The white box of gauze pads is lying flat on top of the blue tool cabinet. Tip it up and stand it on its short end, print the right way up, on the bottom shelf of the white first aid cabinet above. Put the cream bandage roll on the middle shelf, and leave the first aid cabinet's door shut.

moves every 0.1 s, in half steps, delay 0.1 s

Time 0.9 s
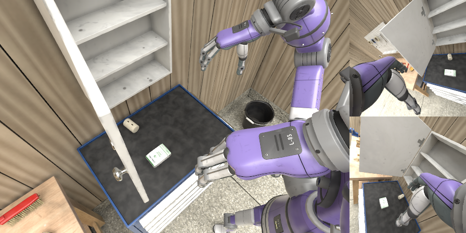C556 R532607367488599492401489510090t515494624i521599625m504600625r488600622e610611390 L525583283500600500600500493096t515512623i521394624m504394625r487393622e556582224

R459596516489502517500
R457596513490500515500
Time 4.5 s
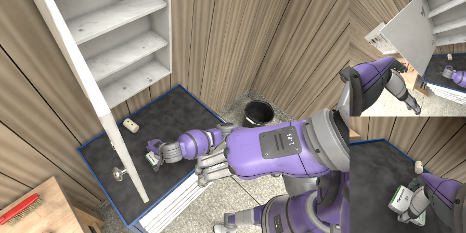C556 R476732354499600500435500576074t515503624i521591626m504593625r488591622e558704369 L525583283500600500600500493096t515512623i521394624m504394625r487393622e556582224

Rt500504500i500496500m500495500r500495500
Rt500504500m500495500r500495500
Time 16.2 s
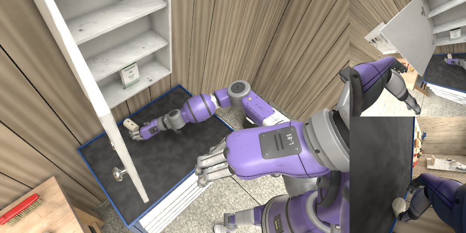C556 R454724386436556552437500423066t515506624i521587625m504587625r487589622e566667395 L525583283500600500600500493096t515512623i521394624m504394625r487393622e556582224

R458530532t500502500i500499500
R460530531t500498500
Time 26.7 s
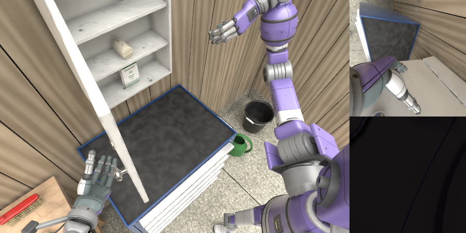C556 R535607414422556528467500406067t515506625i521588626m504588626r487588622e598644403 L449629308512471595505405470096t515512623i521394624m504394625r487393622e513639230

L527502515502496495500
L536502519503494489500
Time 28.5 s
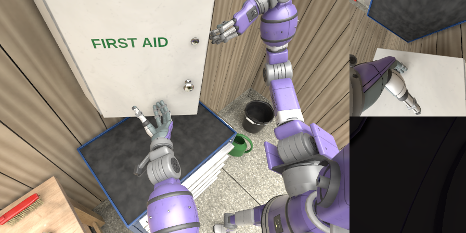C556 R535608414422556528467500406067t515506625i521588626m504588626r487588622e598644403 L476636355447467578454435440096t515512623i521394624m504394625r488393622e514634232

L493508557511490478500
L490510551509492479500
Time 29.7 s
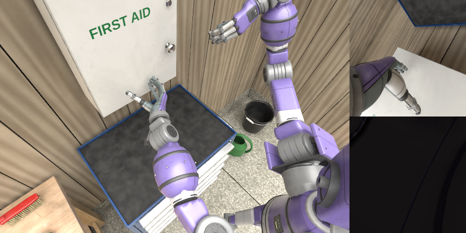C556 R535608414422556528467500406067t515506625i521588626m504588626r487588622e598644403 L468640379427476564445463425096t515512623i521394624m504394625r488393622e520642262

L492500514500498500500
L493500513501496502500
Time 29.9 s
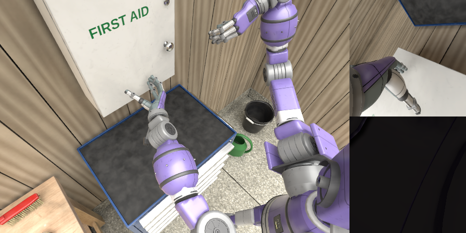C556 R535607414422556528467500406067t515506625i521588626m504588626r487588622e598644403 L467640381427477564445463425096t515512623i521394624m504394625r488393622e522643265

L493500513
L494502510500498500500
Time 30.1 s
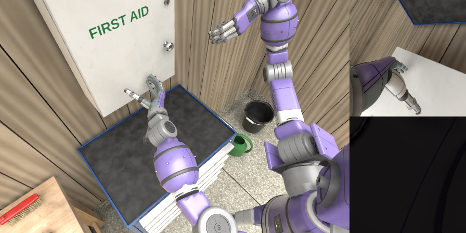C556 R535607414422556528467500406067t515506625i521588626m504588626r487588622e598644403 L466640382426476563447463424096t515512623i521394624m504394625r488393622e523644268

L495502507
L496498505500498500500
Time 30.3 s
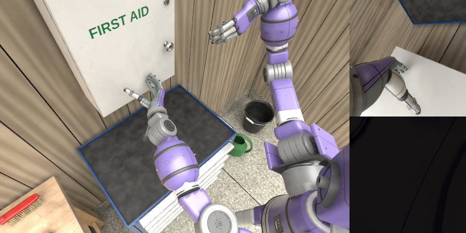C556 R535608414422556528467500406067t515506625i521588626m504588626r487588622e598644403 L465640383426476563447463423096t515512623i521394624m504394625r488393622e524645270

hold
hold
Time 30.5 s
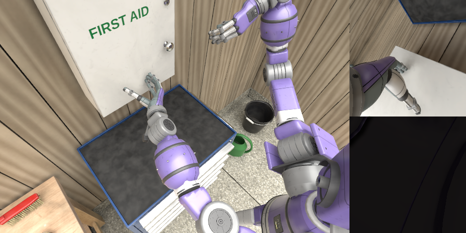C556 R535608414422556528467500406067t515506625i521588626m504588626r487588622e598644403 L465640384425476562448463423096t515512623i521394624m504394625r488393622e525645271

hold
L503502498
L507504492
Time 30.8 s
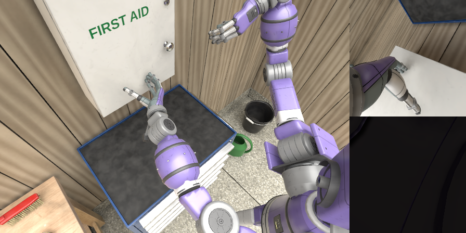C556 R535608414422556528467500406067t515506625i521588626m504588626r487588622e598644403 L465640384425476562448463423096t515512623i521394624m504394625r488393622e525645271

L519508476
L529514457
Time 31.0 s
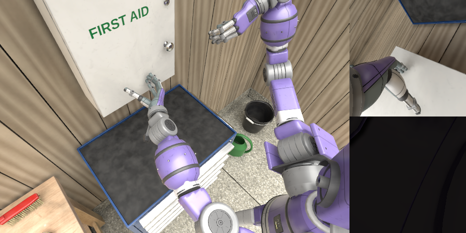C556 R535608414422556528467500406067t515506625i521588626m504588626r487588622e598644403 L466641382425476562448463423096t515512623i521394624m504394625r488393622e522643266

L533520445
L538522440
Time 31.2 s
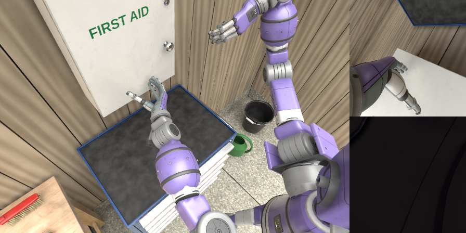C556 R535608414422556527467500406067t515506625i521588626m504588626r487588622e598644403 L470642377425476562448463423096t515512623i521394624m504394625r488393622e519637258

L539522446e484474434
L534518454499500498500e485492444
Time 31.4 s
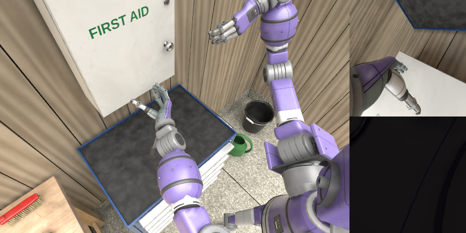C556 R535607414422556528467500406067t515506625i521588626m504588626r487588622e598644403 L473644372425476562448463423096t515512623i521394624m504394625r488393622e518635254

L524512469e490500462
L514506483e496500480
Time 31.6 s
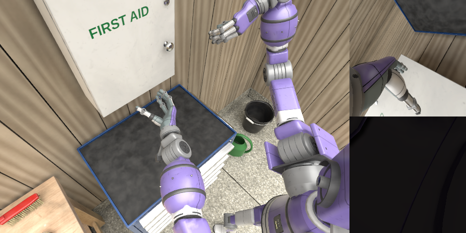C556 R535608414422556527467500406067t515506625i521588626m504588626r487588622e598644403 L477647367425477562448464423096t515512623i521394624m504394625r488393622e517634247

L506502494e498502492
Le499502498
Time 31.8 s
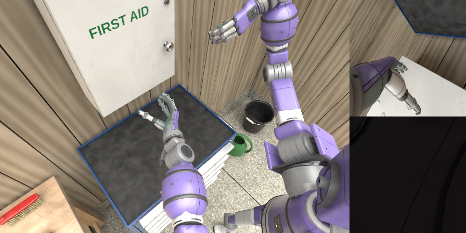C556 R535607414421555528467500406067t515506625i521588626m504588626r487588622e598644403 L478647364425477562448463423096t515512623i521394624m504394625r488393622e516634245

hold
hold
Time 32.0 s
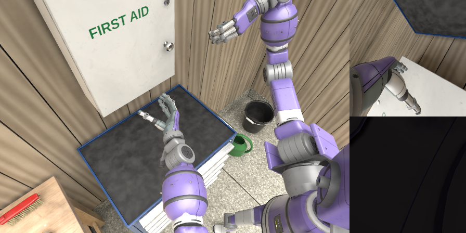C556 R535608414422556528467500406067t515506625i521588626m504588626r487588622e598644403 L478647364425477562448464423096t515512623i521394624m504394625r488393622e516634244

hold
hold
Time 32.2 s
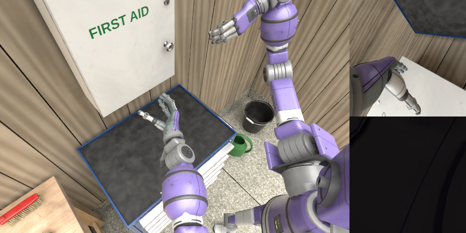C556 R535608414422556528467500406067t515506625i521588626m504588626r487588622e598644403 L478647364425477562448463423096t515512623i521394624m504394625r488393622e516634245

hold
hold
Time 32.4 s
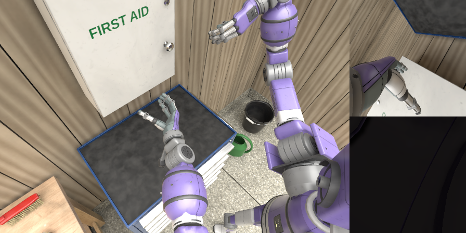C556 R535608414422556528467500406067t515506625i521588626m504588626r487588622e598644403 L478647364425477562448463423096t515512623i521394624m504394625r488393622e516634245

hold
hold
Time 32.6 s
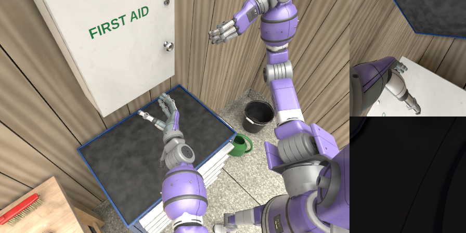C556 R535608414422556528467500406067t515506625i521588626m504588626r487588622e598644403 L478647364425477562448463423096t515512623i521394624m504394625r488393622e516634245

done
